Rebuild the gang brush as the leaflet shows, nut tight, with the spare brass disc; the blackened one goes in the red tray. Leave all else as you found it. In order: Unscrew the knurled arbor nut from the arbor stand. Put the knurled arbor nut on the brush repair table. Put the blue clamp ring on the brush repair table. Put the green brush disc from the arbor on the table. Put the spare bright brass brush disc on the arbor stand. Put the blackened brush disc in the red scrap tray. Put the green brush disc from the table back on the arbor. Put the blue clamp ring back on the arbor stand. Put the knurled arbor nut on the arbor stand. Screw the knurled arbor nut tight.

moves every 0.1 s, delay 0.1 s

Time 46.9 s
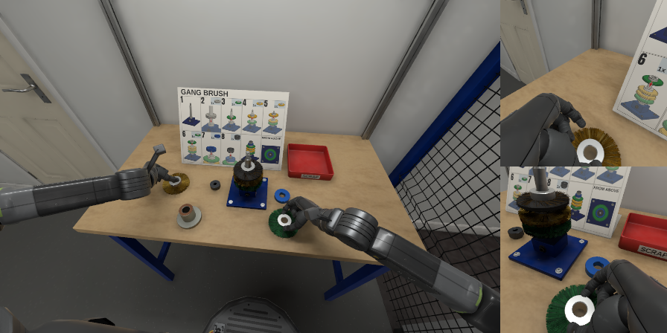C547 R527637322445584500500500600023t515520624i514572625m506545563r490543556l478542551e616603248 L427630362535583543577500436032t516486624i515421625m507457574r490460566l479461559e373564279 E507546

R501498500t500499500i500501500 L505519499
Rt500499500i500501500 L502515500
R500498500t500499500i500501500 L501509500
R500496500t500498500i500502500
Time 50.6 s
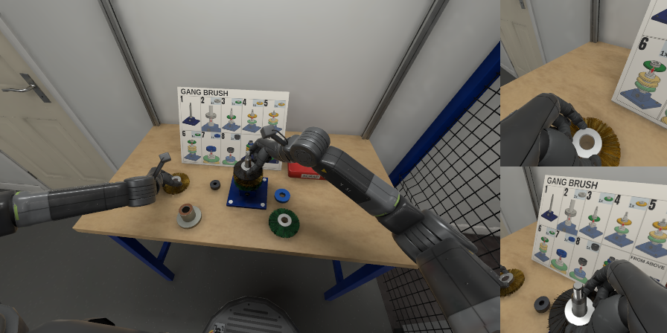C547 R499607353441580493487500599026t516518625i515574626m506544574r490540566l479539559e591594288 L428637362536583543577500436022t517480624i516428625m507456566r491460558l479460553e374567280 E507546

Rt499510498i500490498m500500499r500500499l500500499
Rt500519496i502482495m500500497r500500497l500500497 Lm500499499r500499499l500499499
Rt501524494i503477493l501500497
Rm500500497r500500497
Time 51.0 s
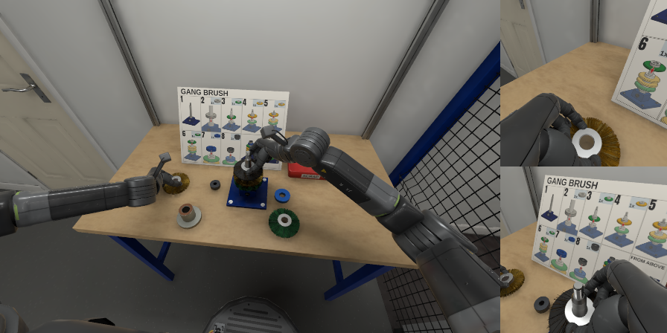C547 R499607353441580493487500599023t517519624i516571625m506544571r490540563l479539557e591594287 L428637362536583543577500436023t517480624i516428625m507456563r490459557l478459551e374567280 E507546

Rt500524494i502477494m500500497r500500497l501501498 Lm500499499r500499499
Rm500500497l500500498
Rm500500497r500500497l500500498
Rm500500497l500500498
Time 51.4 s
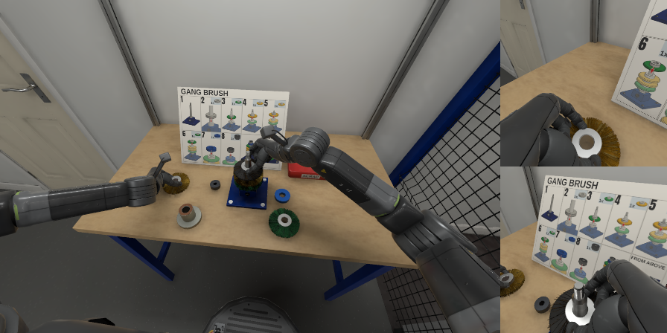C547 R498607353441580493487500599023t516520624i515571625m506544568r490540561l479540555e591594287 L428637362536583543577500436023t517480624i516428625m507455562r490458556l478459551e374567280 E507546

R502499499m500500497r500501497l500501498 L500499499
R502490499 L500490499
R502479499m500501497l500501498 L500479499499501500500
R501465499i504477493r500501499 L505468500500503500500t501480495i502520495r500499499l500499500
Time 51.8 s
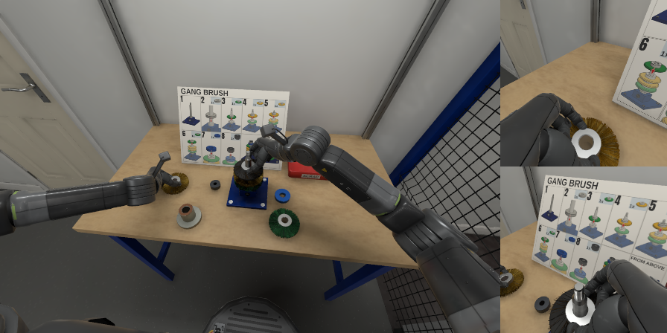C547 R499603352441581492487500599023t514520624i514571625m506544564r490541558l478541552e591593288 L428633361536583542577499436023t514479624i515427625m507455562r490458556l478459551e374565279 E507546

R502458499 L510464497501506500500t503477494i503522494
R502456499 L520465496501507500500
R502456499t503523494r499501499 L530465496500508500500e503489508
R503463498500501500500 L538465495500509500500
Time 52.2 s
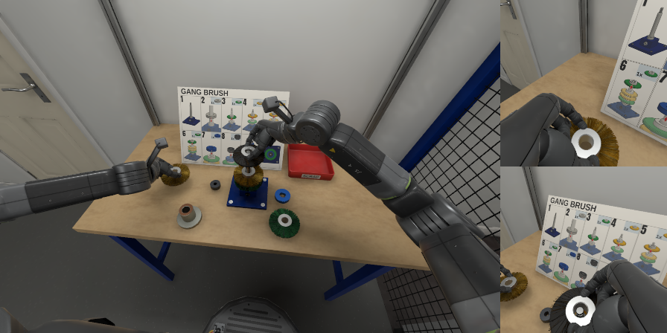C547 R499588353441581493487500599023t514520624i515571625m506545563r490541557l478541551e591586292 L434621361539583539571500430023t514479624i516427625m507455562r490457556l478458551e373562278 E507546

R506472497500503500500e500489505 L541462494500510500500
R515482493500504500500e507496498 L542462493500510500500
R524491488500504500500t504523494r500501499l500501500 L542462494500510500500
R537496485500504500500 L543461494500510500500
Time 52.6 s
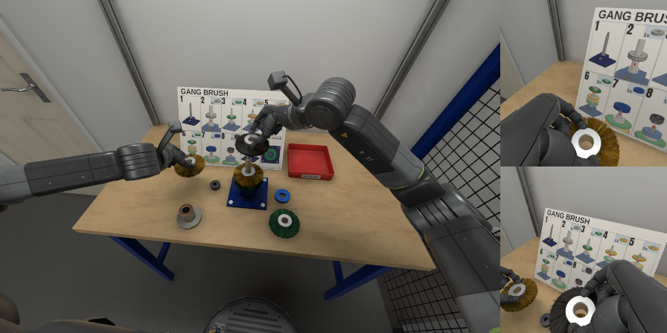C547 R503579351441581495492500600023t514520624i515571625m506545563r490542556l478541551e592581294 L451606358544583533561499421023t514479624i516427625m507455562r490457556l478458551e376558284 E507546

R545499483500505500500 L542462494500510500500
R549502486500506500500 L541462494501510500500t504478494
R548508491500507500500 L542463494500510500500
R544515503500507500500 L544466494500511500500e523484525
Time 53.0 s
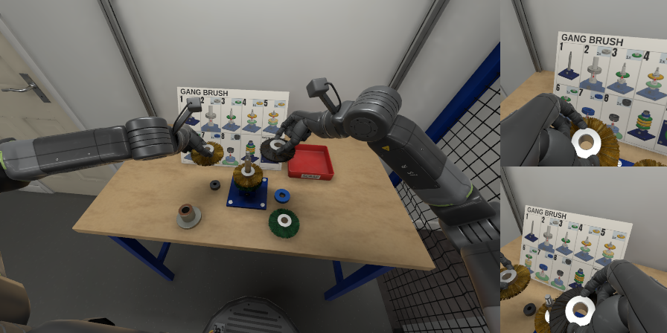C547 R521580346441581500500500600023t515520624i515571625m506545563r490543556l478542551e605582284 L469591356549583526548500412023t515479624i516427625m507455562r490457556l478458551e382555294 E507546

R538522515500507500500 L546473494500511500500e528484526
R532528525500507500500 L547483494500510500500e530490526
R526530531500507500500 L544494494500509500500e529496523
R522532534500507500500 L534500494501507499500
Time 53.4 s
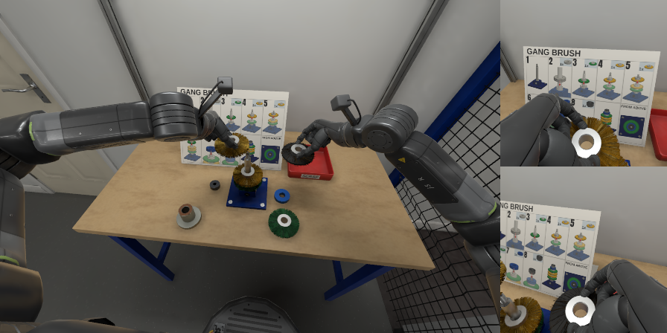C547 R538592356441581507512500599023t515520624i515571625m506545563r490543556l478542551e612586274 L491582353552584518533499406023t516479624i516427625m507455562r490457556l478458551e396549307 E507546

R521531534500507500500t504523494 L522502495501505499500
R520531533500506500500 L509501497
R521531534501507500500 L502499498
R521531534501507500500 Lt504478495i501522494
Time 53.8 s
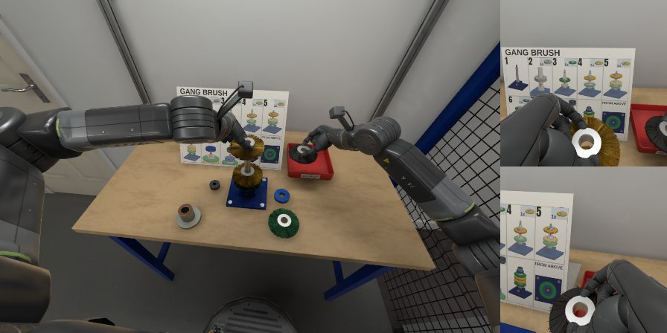C547 R546604369441580511520501598023t516520624i515571625m506545563r490543556l478542551e610589274 L497583352553583516529500404023t516479624i516427625m507455562r490457556l478458551e400550310 E507546

R521531534500507499500
R519528532500506499500
R517525529501506500500
R512519522501505500500e484506509
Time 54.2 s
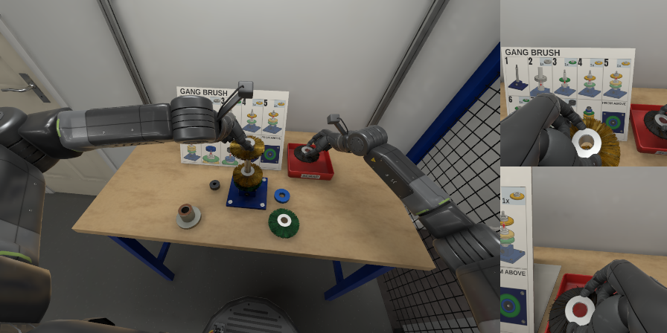C547 R555618383443581516529501596023t516520624i515571625m506545563r490543556l478542551e605591278 L497583352553583516529500404023t518479624i514428625m507455562r490457556l478458551e400550310 E507546

R508512514
R503504507 Lt501477494
R501499501501501500500
R499497499
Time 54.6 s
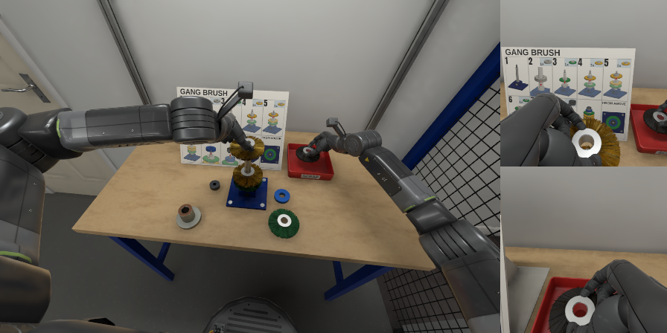C547 R558624389444581518532501595023t516520624i515571625m506545563r490543556l478542551e600593281 L497583352553583516529500404023t517479624i514427625m507455562r490457556l478458551e400550310 E507546

hold
hold
Lt500477494i504522494
L499498498
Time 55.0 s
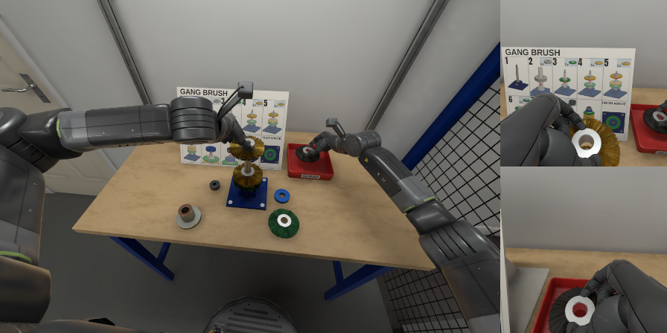C547 R558624389444580519532500595023t516520624i515571625m506545563r490543556l478542551e600593281 L497583352553583516529500404023t517479624i514427625m507455562r490457556l478458551e400550310 E507546

R499497498 L498498498
hold
R500497498
hold
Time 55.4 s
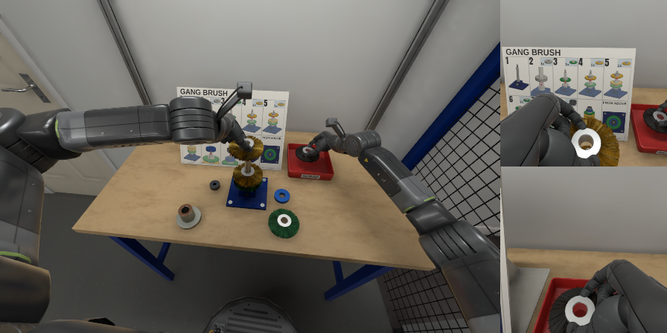C547 R558623389444580519532500595023t516520624i515571625m506545563r490543556l478542551e600593281 L497583352553583516529500404023t515479624i515427625m507455562r490457556l478458551e400550309 E507546

hold
R500506499 L501507499
R500514499 L502516498
R500520499 L502521498
R500519499 L500521498500500500500
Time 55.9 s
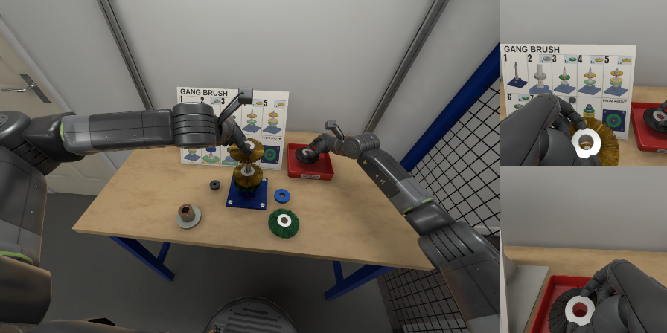C547 R558627389444580519532500595023t516520624i515571625m506545563r490543556l478542551e600594280 L497587352553583516529500404023t515479624i515427625m507455562r490457556l478458551e400552310 E507546

R500518498 L499522499
R499514498 L499522499e502509500
R499506499 L500522498
L500521498
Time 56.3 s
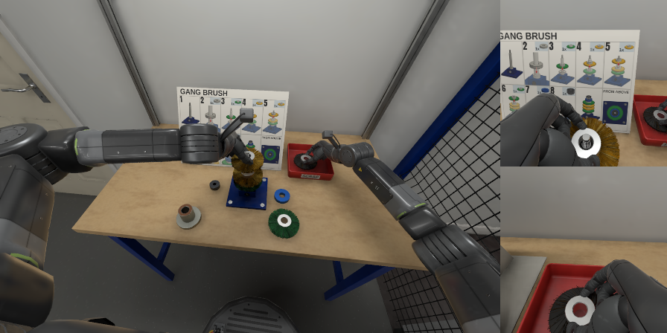C547 R558635389444580519532500595023t516520624i515571625m506545563r490543556l478542551e598597279 L497597352553583516529500404023t515479624i515427625m507455562r490457556l478458551e400557310 E507546

L499519499
L499516499
L500508498
L500502498t503478494
